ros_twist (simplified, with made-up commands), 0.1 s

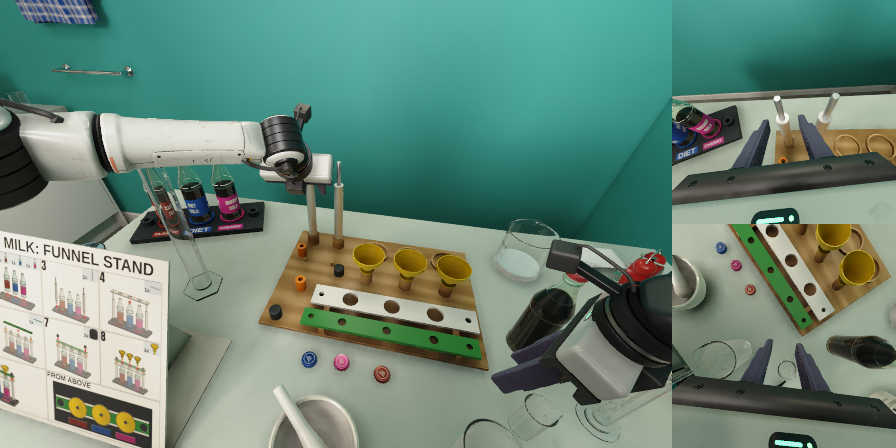R 384 -189 121, 18 20 -96, 74 -67 0, 42. L 700 198 185, 70 8 -71, 12 -99 0, 53. Base. Head 12 38. Camera 154 18 524, 77 16 -61, 21 -98 0

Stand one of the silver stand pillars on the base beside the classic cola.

right_twist: {linear: {x: 0.000, y: 0.000, z: 0.000}, angular: {x: 0.00, y: 0.00, z: 0.00}}
right_gripper: {position: 0.042}
left_twist: {linear: {x: 0.054, y: 0.008, z: -0.050}, angular: {x: 0.00, y: 0.00, z: 0.00}}
left_gripper: {position: 0.053}
cmd_vel: {linear: {x: 0.000, y: 0.000}, angular: {z: 0.00}}
head: {pan: 0.00, tilt: 0.00}
